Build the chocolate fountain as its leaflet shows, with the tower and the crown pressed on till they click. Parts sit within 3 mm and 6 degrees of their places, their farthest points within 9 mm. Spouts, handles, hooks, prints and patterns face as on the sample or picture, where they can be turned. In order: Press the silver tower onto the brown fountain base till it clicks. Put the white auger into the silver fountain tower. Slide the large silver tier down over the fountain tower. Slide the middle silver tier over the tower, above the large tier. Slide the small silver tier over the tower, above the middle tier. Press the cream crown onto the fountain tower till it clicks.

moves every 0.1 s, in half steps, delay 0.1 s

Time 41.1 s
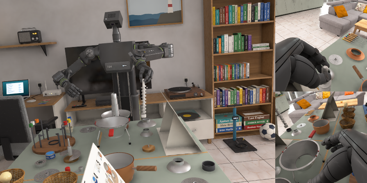C512 R400580646579561503504500400081t513490603i518589604m503590605r489590602l476588586e345567740 L506557575470572438410500544006t513472604i520453605m505453606r492464548l481465543e548525670

B496500500
B486501502
B472501503
B459502505
B448502506
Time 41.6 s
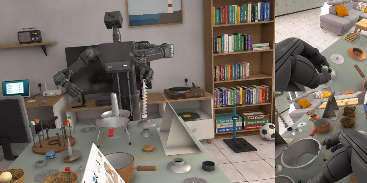C512 R402580652579561503504500400081t513490603i518589604m503590605r489590602l476588586e347566750 L508558582470573438410500543006t513472604i520453605m505453606r492464548l481465543e551525681

B441503507
B439503507
B441503507
B447502506
B458502505
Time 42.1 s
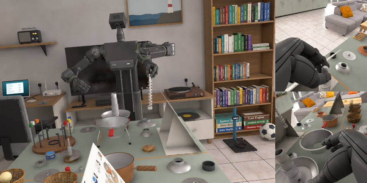C512 R410579683579561505507499400081t513490603i518589604m503590605r489590602l476588586e352567777 L517556615472572437409500541006t513472604i520453605m505453606r492464548l481465543e557525713

B471501503
B485501502
hold
hold
hold
